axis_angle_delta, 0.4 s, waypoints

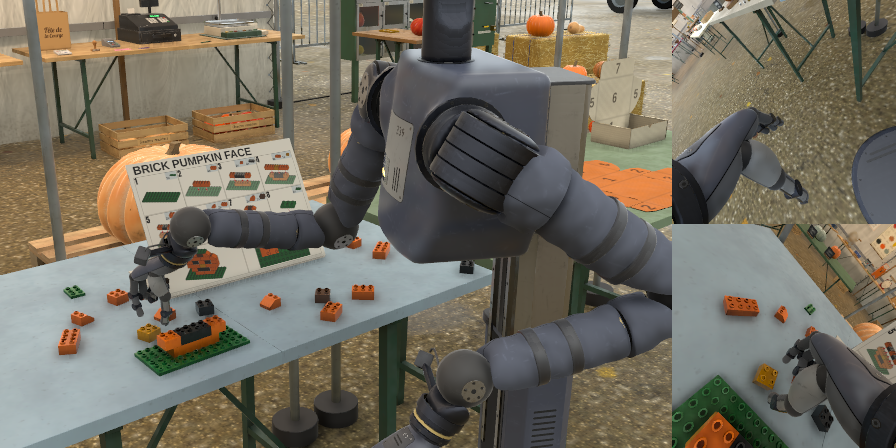R 512 -321 844, 0 0 -100, 71 -70 0, 33, tips 15 14 124, 15 80 125, 7 44 74, -10 41 66, -21 39 60. L 186 249 795, -6 -2 -100, -100 -6 6, 96, tips 15 12 123, 21 -106 124, 4 -106 125, -13 -107 122, -28 -104 102. Base. Camera 416 1112 1523, -17 -93 -34, -98 18 0

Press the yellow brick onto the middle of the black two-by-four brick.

right position: 0.6 0.6 0.0; rotation: 0.01 0.00 1.00 1.7; gripper: 3.3; thumb: 0.0 -0.1 0.0; index: 0.0 0.0 0.0; middle: 0.0 0.0 0.0; ring: 0.0 0.0 0.0; little: 0.1 0.0 -0.1
left position: 0.0 0.0 0.0; rotation: 0.88 -0.48 0.03 0.1
base: 0.0 0.0 0.0
